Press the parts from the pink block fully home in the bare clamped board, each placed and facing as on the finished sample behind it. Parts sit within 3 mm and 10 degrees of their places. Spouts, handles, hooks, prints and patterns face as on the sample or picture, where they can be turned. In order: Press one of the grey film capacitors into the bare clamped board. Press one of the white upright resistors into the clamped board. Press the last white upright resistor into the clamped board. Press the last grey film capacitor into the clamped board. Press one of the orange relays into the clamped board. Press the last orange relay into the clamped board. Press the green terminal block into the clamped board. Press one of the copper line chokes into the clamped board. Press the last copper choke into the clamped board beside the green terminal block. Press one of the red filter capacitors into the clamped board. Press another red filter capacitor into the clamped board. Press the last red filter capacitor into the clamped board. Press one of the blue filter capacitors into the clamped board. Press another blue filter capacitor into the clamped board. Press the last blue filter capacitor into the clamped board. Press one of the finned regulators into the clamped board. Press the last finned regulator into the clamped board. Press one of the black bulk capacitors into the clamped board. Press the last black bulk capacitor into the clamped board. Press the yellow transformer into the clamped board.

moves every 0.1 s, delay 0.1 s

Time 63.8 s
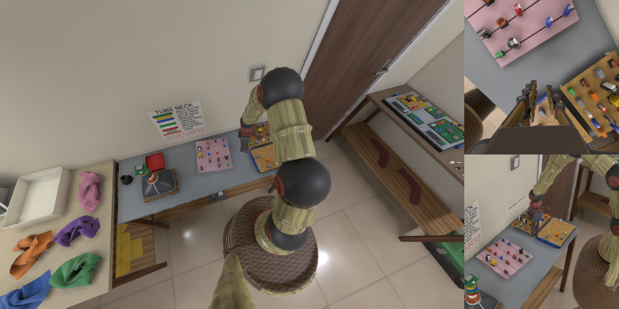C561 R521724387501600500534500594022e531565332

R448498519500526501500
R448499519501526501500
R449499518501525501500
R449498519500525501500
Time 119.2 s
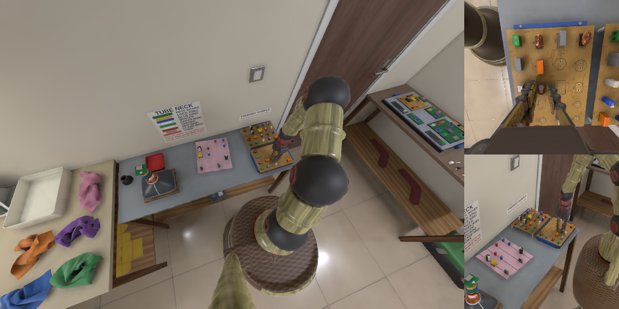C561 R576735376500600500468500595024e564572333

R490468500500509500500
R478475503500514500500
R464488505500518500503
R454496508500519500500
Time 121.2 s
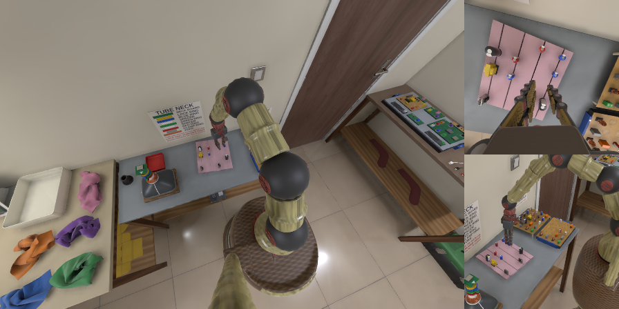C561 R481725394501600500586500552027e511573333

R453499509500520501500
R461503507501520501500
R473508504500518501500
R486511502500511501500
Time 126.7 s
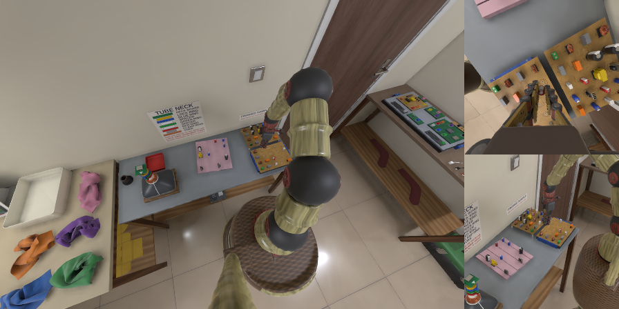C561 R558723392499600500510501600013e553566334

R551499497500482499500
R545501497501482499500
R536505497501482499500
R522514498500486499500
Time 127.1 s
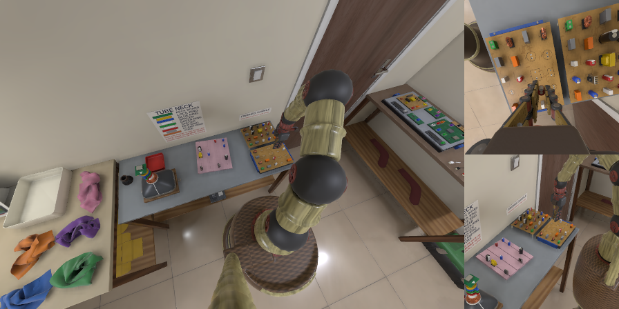C561 R579723391499600500482500598013e564568333

R510522499500492499500
R502521499
R499513500501499500500
R499504499
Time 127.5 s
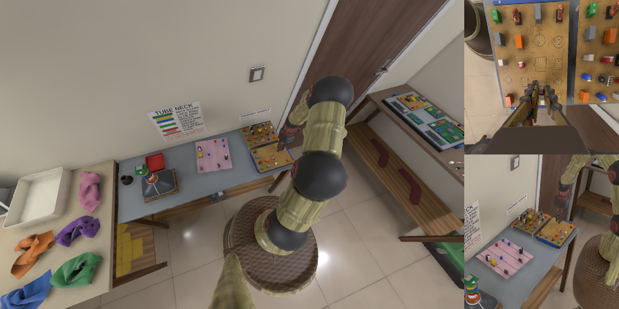C561 R586731391499600499469500595013e569574336

hold
hold
hold
hold
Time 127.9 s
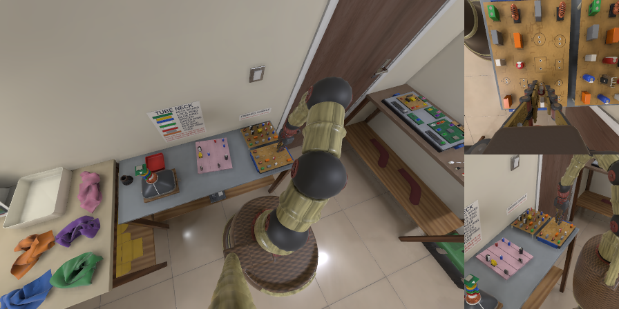C561 R586733391499600500468500595013e569575337

hold
R498498499
R497498499
hold
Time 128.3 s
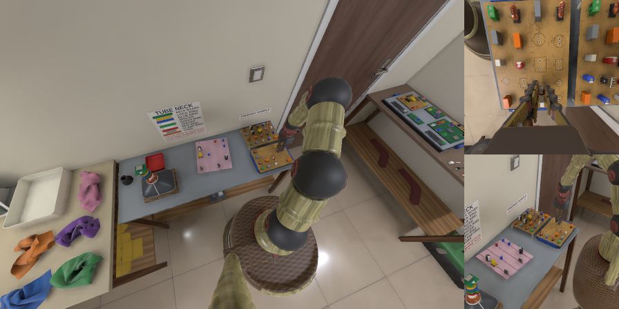C561 R586733391499600500468500595013e569575337

hold
hold
R500501499
R500504498
R499505498
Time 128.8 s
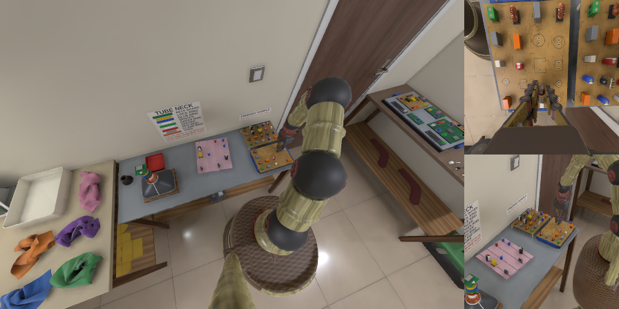C561 R585733391499600500468500595013e569575337

R499504499
R499505499
R499506498
R499508497
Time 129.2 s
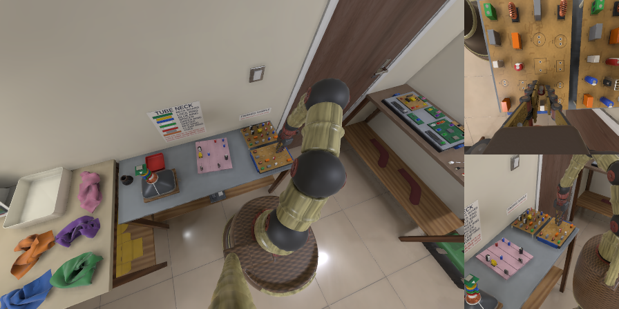C561 R585736391499600500468500595013e569577338

R499511497
R498513496
R498512496
hold
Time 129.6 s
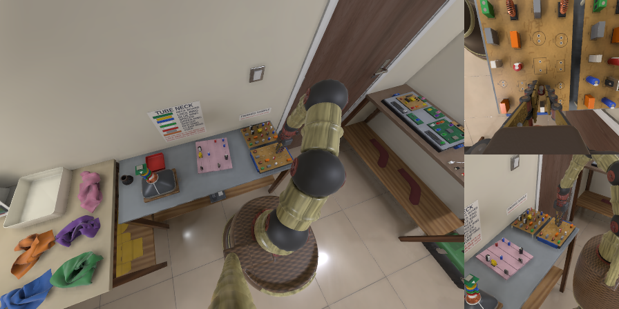C561 R585737392500600500469499595013e569578340

R498511496
hold
hold
R498506497
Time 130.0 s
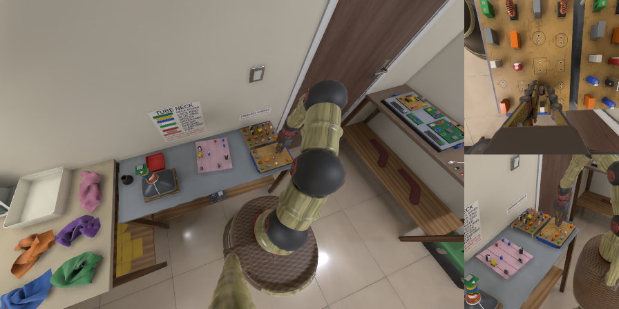C561 R586737392500600500469499595013e570578341

R499502498
R499499498
R499497499
hold
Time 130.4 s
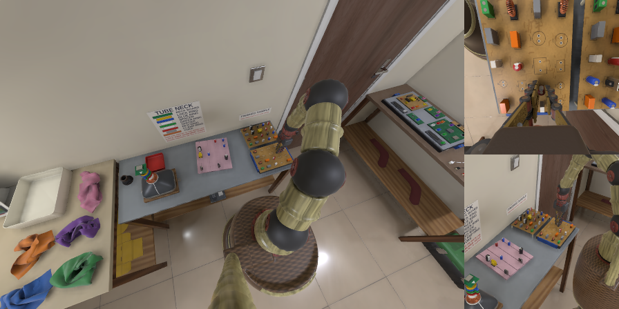C561 R585737391499600500469500595013e569578339

hold
R499497499500500500511
R499498499
hold
hold
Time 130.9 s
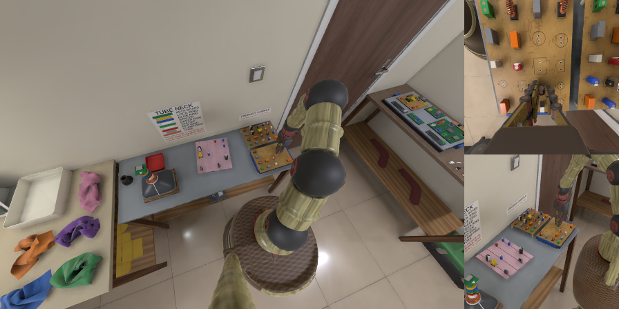C561 R585737391500600500469500595013e569578339

hold
hold
hold
hold
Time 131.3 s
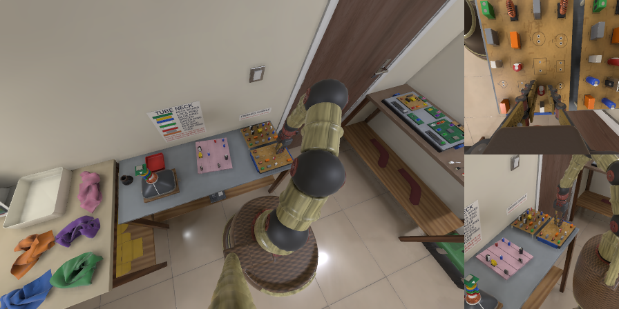C561 R585737391499600500469500595024e569578339

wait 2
R500492499
R499484499
R496473500500504500500
R490468500500509500500
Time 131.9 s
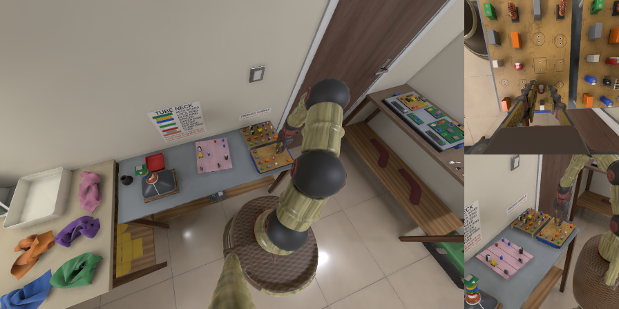C561 R585734391499600500469500595024e569576337

R478475503500514500500
R465487506500518500503
R455497508499519500500
R451498509500519500500
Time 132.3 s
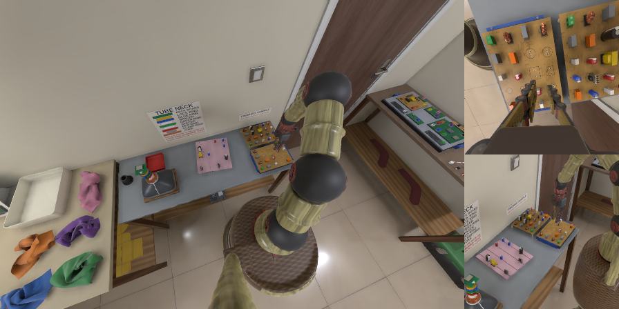C561 R576725393500600500488500599024e562569335

R449499508500520500500
R449498508500520501500
R448498509500520501500
R448498509500520501500
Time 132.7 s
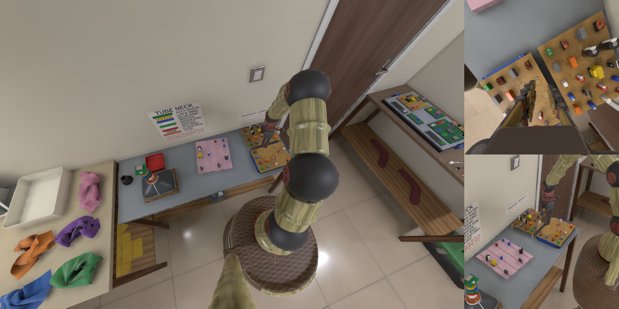C561 R556725397500600500517500599027e551569336

R449499509500520501500
R449499509500520501500
R449498509500520501500
R449498509501520501500
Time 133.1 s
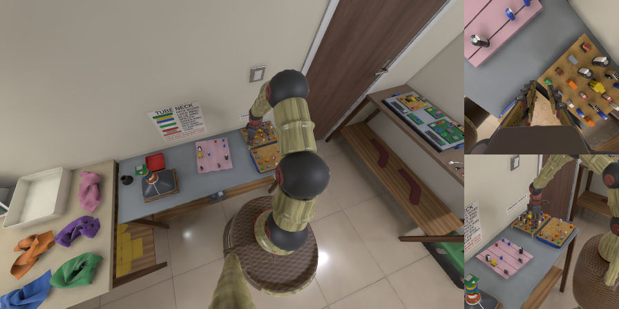C561 R534725401500600499545500589027e538571338

R450498509501520501500
R450499509500519501500
R450499510500519501500
R450498510500520501500
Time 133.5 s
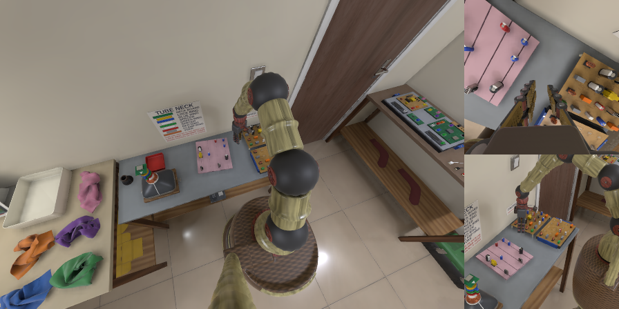C561 R512725406500600500569500572027e526574340

R450498509500520501500
R450498509500520501500
R451498509500520501500
R454499509501520501500
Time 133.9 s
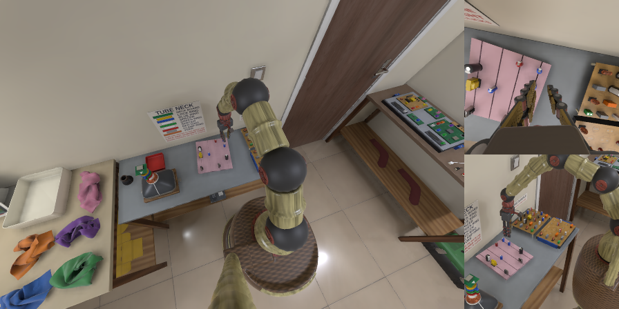C561 R490725410500600499587500549027e515579341

R463504506501519500500
R474508504500517501500
R488511502500511501500
R497511501501505501500
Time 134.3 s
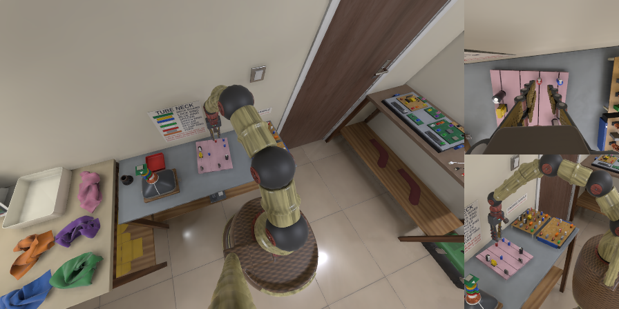C561 R474727413501600499597499522027e506586343

R501506500501502501500
hold
R501498499
hold
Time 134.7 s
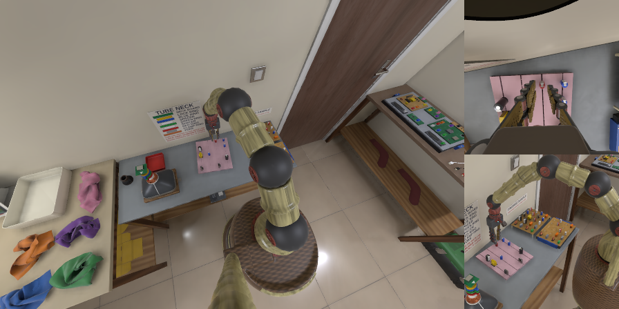C561 R472730414500600500599500517027e505589343

hold
hold
R502498499
R503498499
hold
